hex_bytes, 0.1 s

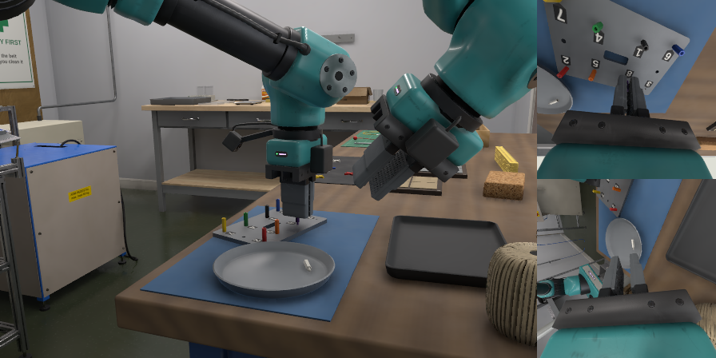R 109 111 491, -61 73 32, 79 61 11, 14. L 39 191 656, -1 100 0, 50 0 86, 5. Camera 224, 0 22 98, 100 2 0

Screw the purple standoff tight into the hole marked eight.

800800800800800800DA58008008007F7805A7FF49
